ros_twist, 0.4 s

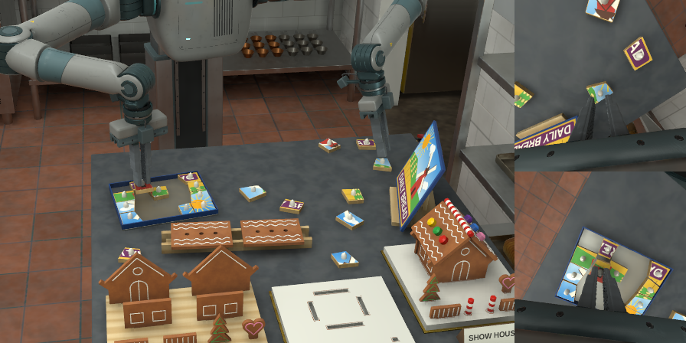R 583 -339 61, 0 0 -100, -21 98 0, 11. L 647 305 52, 20 19 -96, -67 74 0, 22. Base. Camera 2128 -719 1048, -78 35 -52, 39 92 3

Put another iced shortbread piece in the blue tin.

right_twist: {linear: {x: 0.000, y: 0.000, z: -0.001}, angular: {x: 0.00, y: -0.02, z: 0.00}}
right_gripper: {position: 0.009}
left_twist: {linear: {x: 0.000, y: 0.000, z: 0.000}, angular: {x: 0.00, y: 0.00, z: 0.00}}
left_gripper: {position: 0.022}
cmd_vel: {linear: {x: 0.000, y: 0.000}, angular: {z: 0.000}}
